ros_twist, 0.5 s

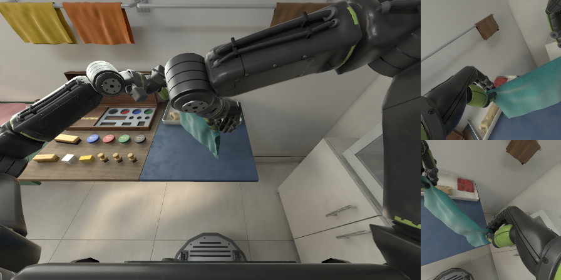R 405 -17 1102, 9 2 -100, 79 -61 6, 0, tips 15 41 123, 20 55 125, 4 55 126, -12 51 120, -27 52 109. L 548 115 1099, 27 -33 -91, -66 62 -42, 0, tips 16 -40 123, 21 -55 126, 4 -55 125, -12 -47 121, -27 -51 109. Base. Head 0 49. Camera 101 2 1391, 66 0 -75, 0 -100 0

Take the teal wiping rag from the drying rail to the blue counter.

right_twist: {linear: {x: -0.021, y: 0.049, z: -0.097}, angular: {x: 0.17, y: 0.25, z: -0.39}}
right_gripper: {position: 0.000}
right_thumb: {thumb_x: 0.000, thumb_y: 0.000, thumb_z: 0.000}
right_index: {index_x: 0.000, index_y: 0.000, index_z: 0.000}
right_middle: {middle_x: 0.000, middle_y: 0.000, middle_z: 0.000}
right_ring: {ring_x: 0.000, ring_y: 0.000, ring_z: 0.000}
right_little: {little_x: 0.000, little_y: 0.000, little_z: 0.000}
left_twist: {linear: {x: 0.025, y: -0.022, z: -0.098}, angular: {x: 0.13, y: 0.11, z: -0.47}}
left_gripper: {position: 0.000}
left_thumb: {thumb_x: 0.000, thumb_y: 0.000, thumb_z: 0.000}
left_index: {index_x: 0.000, index_y: 0.000, index_z: 0.000}
left_middle: {middle_x: 0.000, middle_y: 0.000, middle_z: 0.000}
left_ring: {ring_x: 0.000, ring_y: 0.000, ring_z: 0.000}
left_little: {little_x: 0.000, little_y: 0.000, little_z: 0.000}
cmd_vel: {linear: {x: 0.000, y: 0.000}, angular: {z: 0.000}}
head: {pan: 0.00, tilt: 0.00}
